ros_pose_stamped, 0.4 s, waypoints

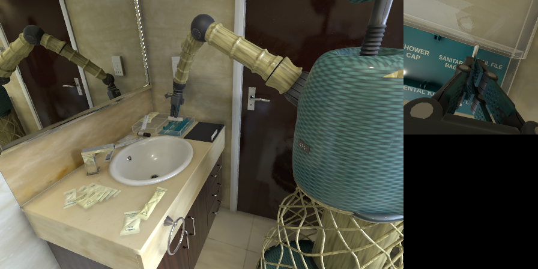R 581 -891 86, 23 -11 -97, -47 -88 -1, 3. Base. Camera 633 553 634, -15 -88 -45, -98 18 -4
pose: {position: {x: 0.5810, y: -0.8905, z: 0.0861}, orientation: {x: 0.961, y: -0.244, z: 0.127, w: 0.027}}
gripper: {position: 0.0030}
base: {forward: 0.0000, left: 0.0000, turn_left: 0.000}

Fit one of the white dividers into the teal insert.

pose: {position: {x: 0.5793, y: -0.8943, z: 0.0792}, orientation: {x: 0.962, y: -0.243, z: 0.124, w: 0.029}}
gripper: {position: 0.0000}
